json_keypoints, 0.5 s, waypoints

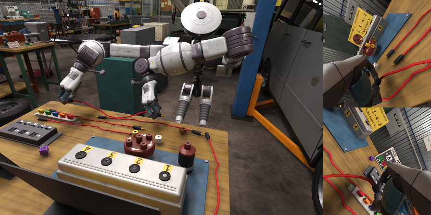R 785 -549 115, 9 -44 -89, 99 12 5, 5, tips 24 37 134, 27 69 136, 8 56 79. L 687 -99 66, -6 50 -87, -99 -14 -2, 4, tips 22 -38 133, 30 -68 138, 9 -56 77. Base. Camera 1451 140 536, -85 -25 -47, -29 96 2
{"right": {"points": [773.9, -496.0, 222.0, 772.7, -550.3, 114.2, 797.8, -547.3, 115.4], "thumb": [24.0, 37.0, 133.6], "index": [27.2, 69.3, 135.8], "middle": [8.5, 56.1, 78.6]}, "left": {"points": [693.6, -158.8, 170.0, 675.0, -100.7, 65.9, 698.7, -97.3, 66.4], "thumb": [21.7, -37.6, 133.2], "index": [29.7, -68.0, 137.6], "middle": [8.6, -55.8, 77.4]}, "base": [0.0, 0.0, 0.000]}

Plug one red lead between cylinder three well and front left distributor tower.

{"right": {"points": [851.4, -439.1, 253.5, 853.6, -452.8, 133.9, 873.5, -452.6, 135.9], "thumb": [25.1, 45.8, 129.8], "index": [29.2, 58.3, 129.8], "middle": [8.5, 56.1, 78.7]}, "left": {"points": [744.3, -114.2, 221.7, 736.8, -97.1, 102.8, 756.3, -93.1, 103.8], "thumb": [24.9, -50.4, 128.4], "index": [29.9, -53.0, 128.5], "middle": [8.6, -56.5, 78.3]}, "base": [0.1, 0.1, 0.000]}
